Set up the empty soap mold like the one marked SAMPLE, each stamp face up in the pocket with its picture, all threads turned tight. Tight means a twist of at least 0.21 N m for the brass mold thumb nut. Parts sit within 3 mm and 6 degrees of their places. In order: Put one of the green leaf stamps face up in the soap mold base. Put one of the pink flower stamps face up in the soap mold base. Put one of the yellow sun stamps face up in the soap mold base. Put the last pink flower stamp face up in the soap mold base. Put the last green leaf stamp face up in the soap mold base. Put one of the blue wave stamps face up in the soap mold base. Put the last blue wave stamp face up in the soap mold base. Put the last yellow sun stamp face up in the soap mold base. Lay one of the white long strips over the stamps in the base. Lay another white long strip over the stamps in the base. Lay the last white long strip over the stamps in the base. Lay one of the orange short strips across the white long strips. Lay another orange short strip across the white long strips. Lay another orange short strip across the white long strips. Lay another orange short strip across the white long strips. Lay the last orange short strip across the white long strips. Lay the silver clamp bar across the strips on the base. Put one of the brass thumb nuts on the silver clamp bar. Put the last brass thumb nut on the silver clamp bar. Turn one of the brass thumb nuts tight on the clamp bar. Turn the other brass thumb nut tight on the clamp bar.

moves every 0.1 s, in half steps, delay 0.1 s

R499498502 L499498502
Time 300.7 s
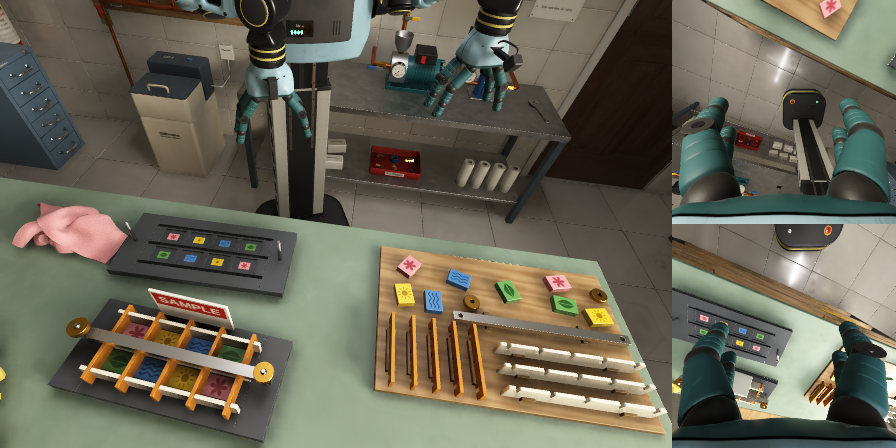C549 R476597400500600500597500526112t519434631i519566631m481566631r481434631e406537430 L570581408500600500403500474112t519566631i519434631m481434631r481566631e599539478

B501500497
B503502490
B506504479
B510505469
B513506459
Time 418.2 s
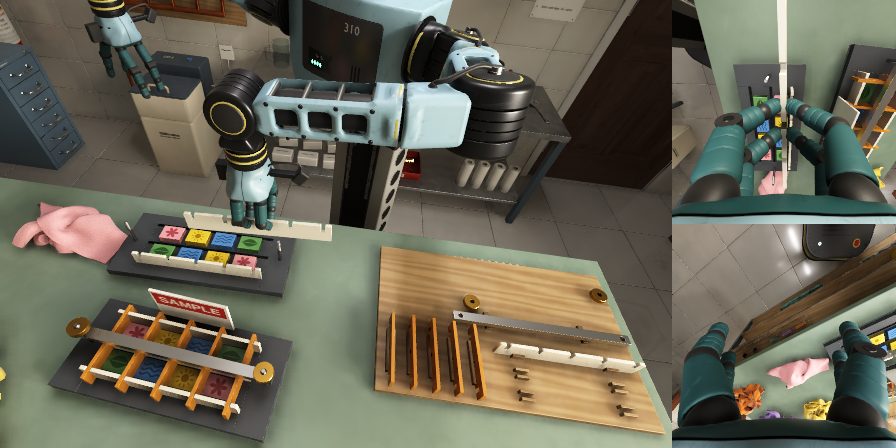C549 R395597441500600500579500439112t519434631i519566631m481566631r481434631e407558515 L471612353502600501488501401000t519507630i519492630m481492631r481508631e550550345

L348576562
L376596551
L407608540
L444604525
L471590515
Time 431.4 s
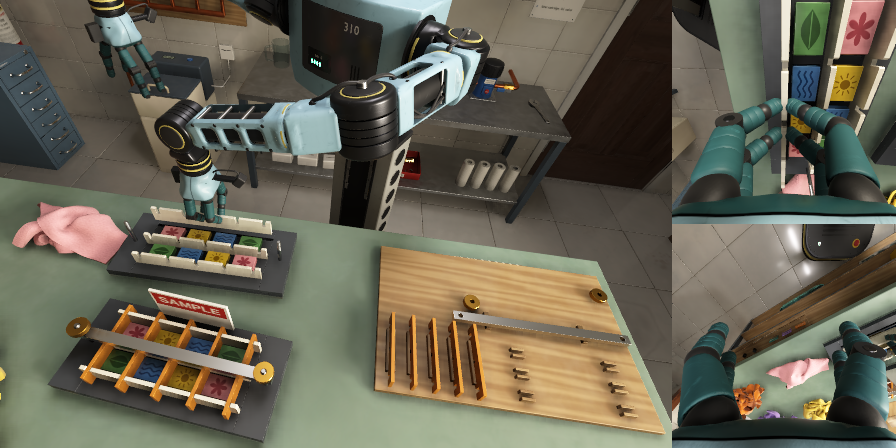C549 R395597441500600500579500439112t519434631i519566631m481566631r481434631e407558515 L443637377500600502488502401000t519508630i519492630m481492631r481508631e516564360

hold
hold
hold
L502508501499498496500
L505518503499498494500
L505522503
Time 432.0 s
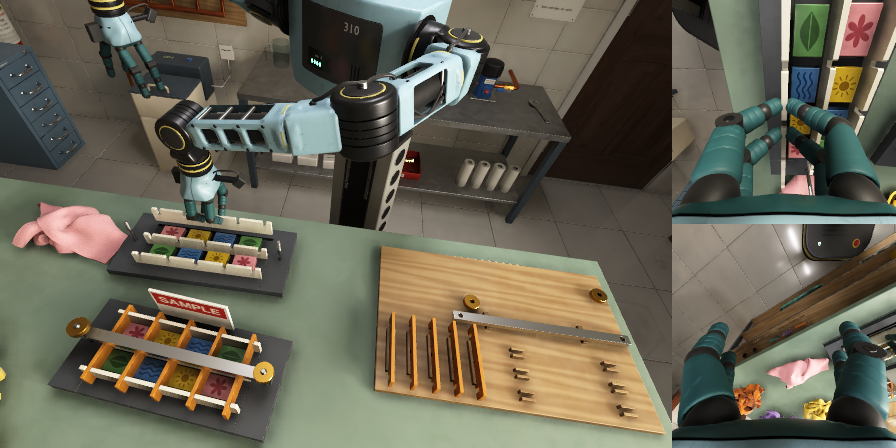C549 R395597441500600500579500439112t519434631i519566631m481566631r481434631e407558515 L444638377501600502489502401000t519508630i519492630m481492631r481508631e516564360

L504520501
L503514497
L501508496
hold
L499502496
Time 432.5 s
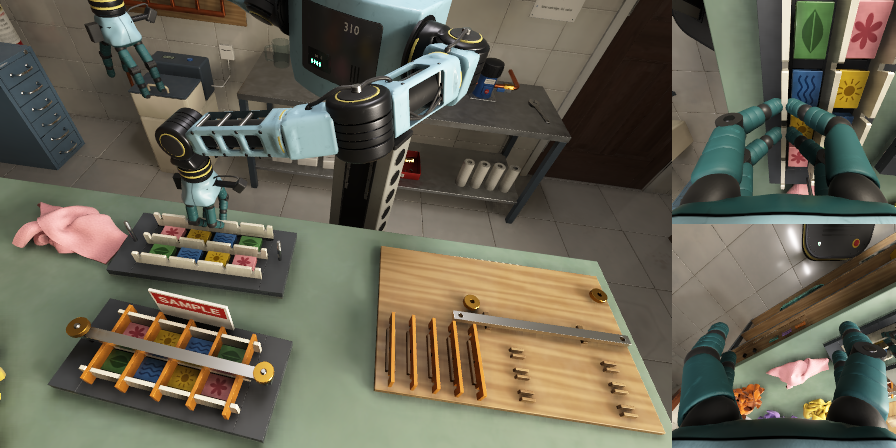C549 R395597441500600500579500439112t519434631i519566631m481566631r481434631e407558515 L444641377503600502489502401000t519508630i519492630m481492631r481508631e515566361

L498502499
L496504501
L499506502500500502500
L503508503501500506500
L504510501
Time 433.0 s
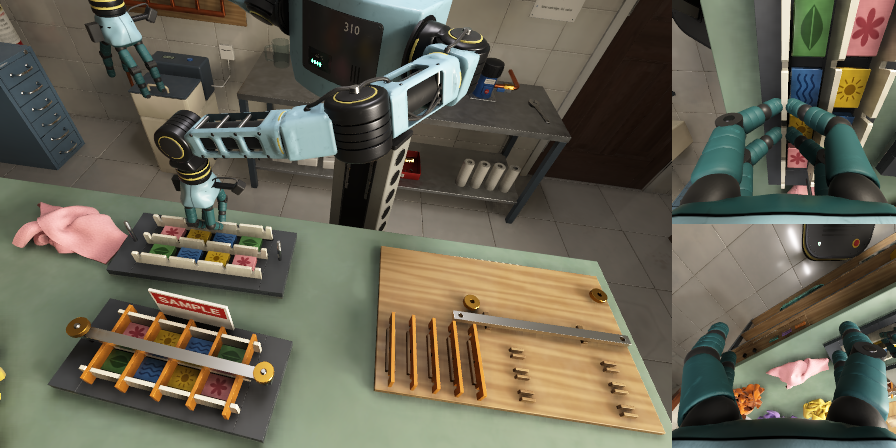C549 R396597441500600500579500439112t519434631i519566631m481566631r481434631e407558515 L443642377502600502489502401000t519508630i519492630m481492631r481508631e514567362

L506512501499500506500
hold
hold
hold
hold
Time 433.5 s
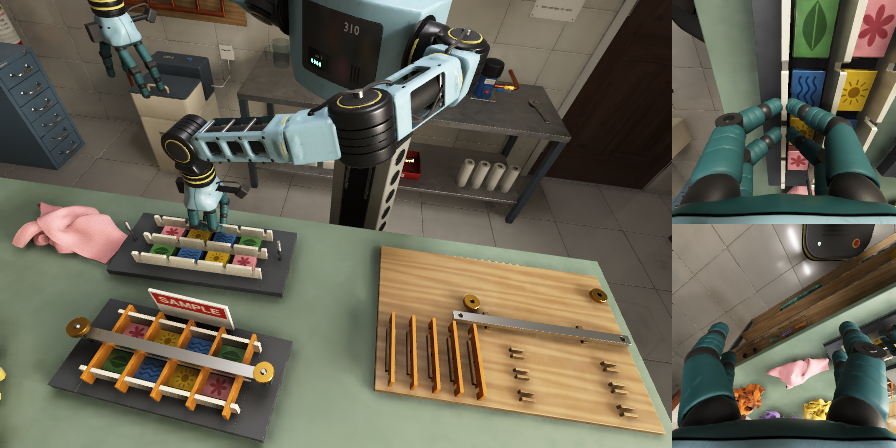C549 R395597441500600500579500439112t519434631i519566631m481566631r481434631e407558515 L444644377499600502489501401000t519508630i519492630m481492631r481508631e516567360

Lt500487493i500522487m500523487r500476486
L502498501t500496498i500508496m500508496r500491496
L502496501t500501500i500499500m500499500r500501500
L502494501t500503500i500497500m500497500r500503500
L502484500t500505500i500495500m500495500r500505500
L504472499t500512501i500489500m500488500r500513500
L509456496500502500500t500509501r500511500
L521446491500508500500m500493500r500507500
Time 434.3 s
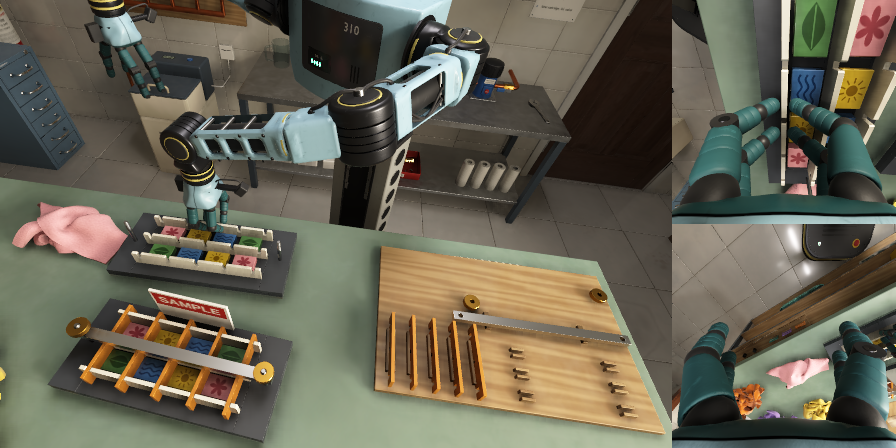C549 R395597441500600500579500439112t519434631i519566631m481566631r481434631e407558515 L443642377499600502489501401012t519515630i519486630m481486631r481514631e516566360

L549444472502520500500
L579446451500534500500
L611454431500548500500
L633462418500558498500
L645472411500562498500
